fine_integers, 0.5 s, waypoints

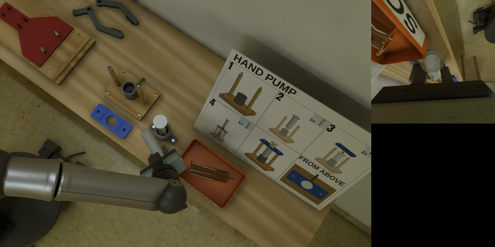R 479 -482 24, 34 47 -82, -92 36 -17, 30. Camera 399 -632 1027, 19 14 -97, 59 -81 0
47902,-48158,2359,-14860,20679,2518,3019

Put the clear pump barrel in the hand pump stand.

47574,-48234,3698,-14917,20634,2359,29
